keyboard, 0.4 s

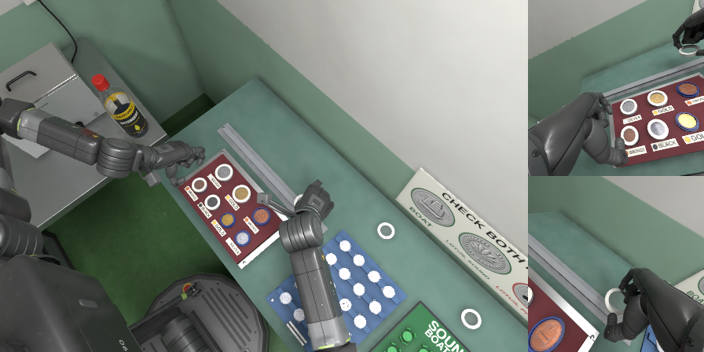R 23 857 284, -20 97 14, 59 0 81, 29, tips 16 17 107, 16 78 107, 6 43 68, -10 41 61, -21 40 55. L -268 828 371, 19 97 -16, -65 0 -76, 30, tips 15 -16 107, 16 -78 107, 6 -44 74, -10 -40 66, -22 -39 60. Base. Camera 911, -8 92 39, 100 9 0

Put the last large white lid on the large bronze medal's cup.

R> a82 f6 s12 q4 x3
